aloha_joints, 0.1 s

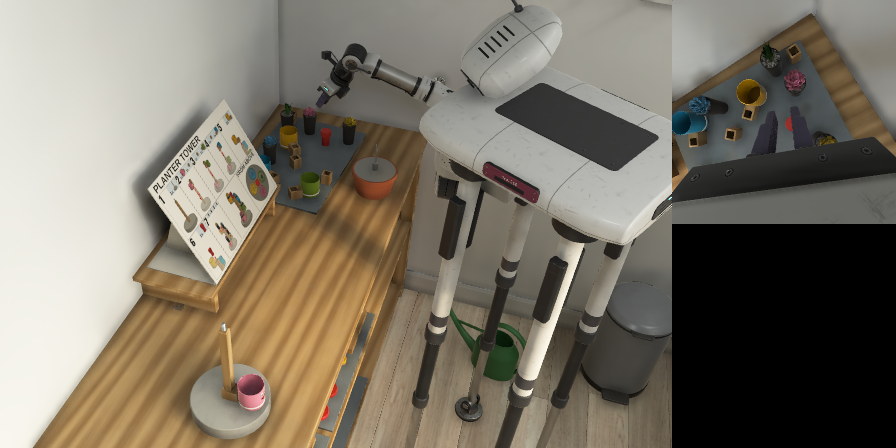R joints 60 85 -72 94 -105 80 22, 867 -117 950, 49 9 -87, 18 -98 0, 20. Torso joints 575. Base. Camera -568 1269 2164, 53 -54 -66, -69 -72 4
[1.043, 1.483, -1.262, 1.640, -1.836, 1.397, 0.378, 0.18, 0.575, 0.000, 0.000, 0.000]

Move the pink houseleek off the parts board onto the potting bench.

[1.022, 1.495, -1.265, 1.554, -1.856, 1.382, 0.375, 0.18, 0.575, 0.000, 0.000, 0.000]
